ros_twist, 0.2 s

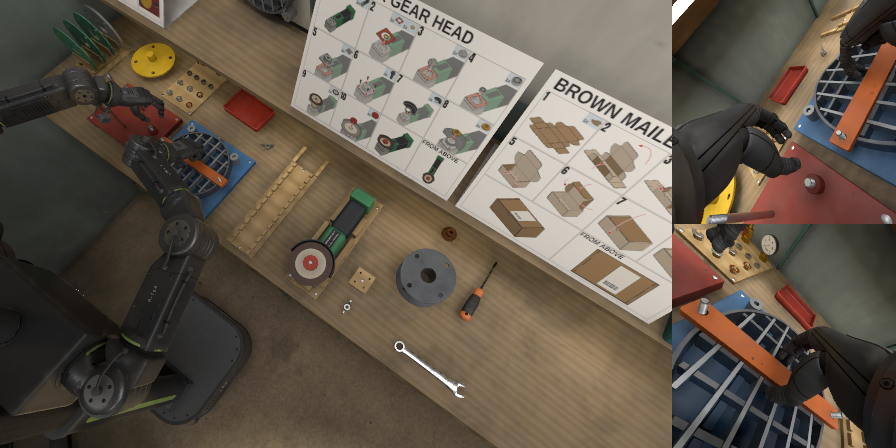R 564 147 59, 0 -2 -100, 100 -2 0, 39, tips 12 13 104, 20 65 105, 6 65 105, -9 35 50, -19 35 45. L 600 314 102, 3 -2 -100, -90 43 -4, 28, tips 13 -19 105, 20 -60 106, 5 -60 105, -8 -33 56, -18 -33 50. Base. Camera 354 -512 1013, 29 18 -94, 57 -82 2

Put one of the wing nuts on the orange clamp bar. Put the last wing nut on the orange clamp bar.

right_twist: {linear: {x: -0.004, y: 0.001, z: 0.011}, angular: {x: 0.00, y: 0.00, z: 0.00}}
right_gripper: {position: 0.034}
right_thumb: {thumb_x: -0.001, thumb_y: 0.028, thumb_z: 0.000}
right_index: {index_x: 0.000, index_y: -0.014, index_z: 0.000}
right_middle: {middle_x: -0.005, middle_y: -0.020, middle_z: 0.000}
right_ring: {ring_x: 0.000, ring_y: 0.002, ring_z: 0.013}
right_little: {little_x: 0.004, little_y: -0.007, little_z: 0.019}
left_twist: {linear: {x: 0.001, y: 0.001, z: 0.002}, angular: {x: 0.01, y: -0.01, z: 0.01}}
left_gripper: {position: 0.028}
left_thumb: {thumb_x: 0.000, thumb_y: 0.000, thumb_z: 0.000}
left_index: {index_x: 0.000, index_y: 0.000, index_z: 0.000}
left_middle: {middle_x: 0.000, middle_y: 0.000, middle_z: 0.000}
left_ring: {ring_x: 0.000, ring_y: 0.000, ring_z: 0.000}
left_little: {little_x: 0.000, little_y: 0.000, little_z: 0.000}
cmd_vel: {linear: {x: 0.000, y: 0.000}, angular: {z: 0.00}}
